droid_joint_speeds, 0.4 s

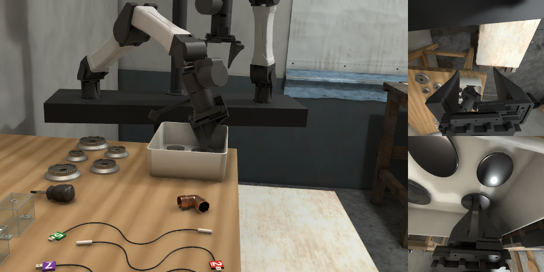R joints 37 59 51 53 72 -45, 475 43 24, 3 41 -91, -100 9 0, 13. L joints 41 8 88 83 90 42, 252 97 210, 2 -1 -100, -2 100 -1, 75. Camera 1573 -88 384, -95 11 -29, 11 99 5

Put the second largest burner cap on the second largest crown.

[-0.06, 0.00, 0.02, -0.12, 0.02, 0.21, 0.83, 0.00, 0.00, 0.00, 0.00, 0.00, 0.00, 0.00]
